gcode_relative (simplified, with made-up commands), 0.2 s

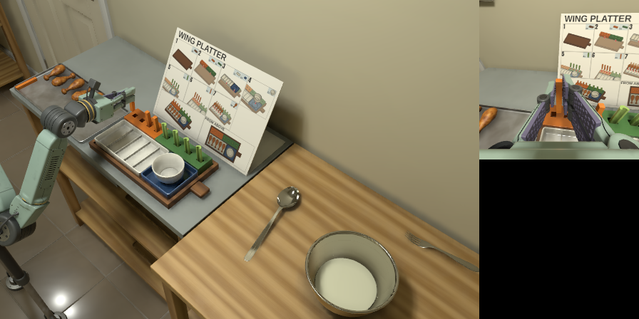R 614 -277 157, 96 11 -26, 11 -99 -1, 11. Base. Camera 28 -1244 1035, 51 45 -74, 66 -75 0

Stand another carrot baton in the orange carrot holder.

G91 G1 X3.5 Y-13.8 Z-14.2 A0.8 B-4.0 C-4.4 S7.0
